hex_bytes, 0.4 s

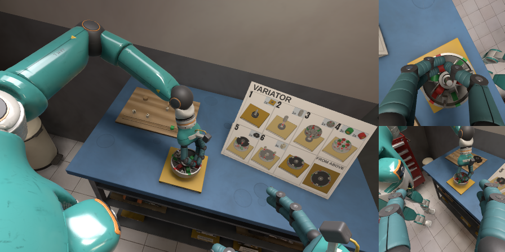R 155 357 111, -57 50 65, 77 5 63, 126, tips 0 -75 146, 12 74 147, -12 74 147. L 106 609 379, 32 90 -31, -68 -1 -73, 2, tips 0 12 145, 12 -2 144, -12 -12 147. Base. Camera 687, 10 75 66, 99 -14 0

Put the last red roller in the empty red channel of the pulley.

8008008008008008000008008008008008008008008008007E780382D99F7518C8FFF800800800800800800800800800800800800
